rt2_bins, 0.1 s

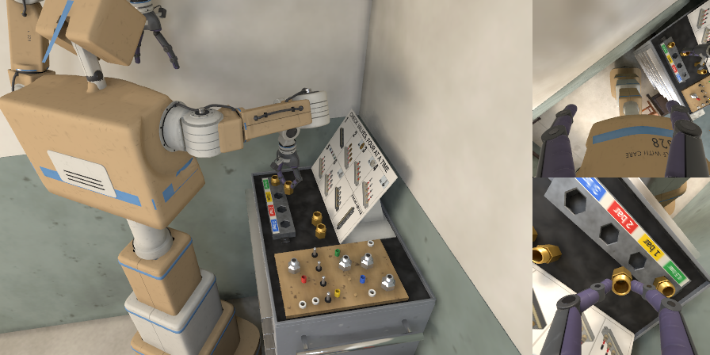R 391 -333 88, 0 0 -100, 30 96 0, 23, tips 0 -20 146, 0 19 146. L 295 60 535, 0 0 -100, 0 -100 0, 126, tips 0 75 146, 0 -74 147. Base. Camera -552 -729 941, 69 36 -63, 42 -91 -6

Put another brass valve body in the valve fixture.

0 126 136 126 128 128 126 239 128 128 128 128 128 128 128 128 128 128 128 128 0 128 128 128 128 128 128 128 128 128
